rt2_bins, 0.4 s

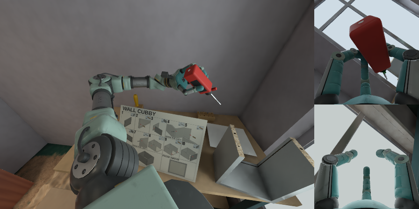R 399 -300 730, 50 -43 -75, 61 79 -5, 50, tips 0 -33 147, 29 17 147, -28 16 147. L 408 281 1243, 18 -91 36, -82 -34 -46, 27, tips 0 46 145, 11 -6 138, 2 -5 141. Base. Head 57 36. Camera 72 75 1385, 44 68 -59, 84 -55 0

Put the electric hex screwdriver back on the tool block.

0 128 128 128 128 128 128 165 128 128 128 128 128 128 128 128 128 117 171 110 132 149 144 199 128 128 128 126 129 128 130 128 128 128 128 128 128 128
